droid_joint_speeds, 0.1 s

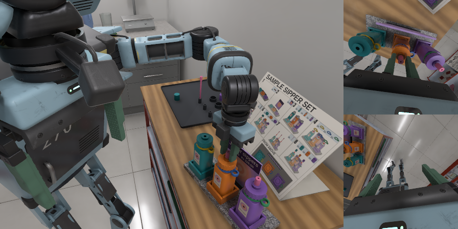R joints 131 36 -73 101 -63 115 -107, 395 -174 458, 0 0 -100, 0 -100 0, 110. L joints 113 37 -97 96 95 -86 117, 505 181 200, 1 -1 -100, 85 -52 1, 26. Torso joints 476. Base. Camera 587 -290 658, -40 71 -57, 88 48 -2

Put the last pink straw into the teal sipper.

[0.00, -0.01, 0.00, -0.01, 0.00, 0.00, 0.00, 0.00, 0.10, 0.06, 0.08, 0.03, 0.09, -0.14, -0.03, 0.76, 0.000, 0.000, 0.000, 0.00]
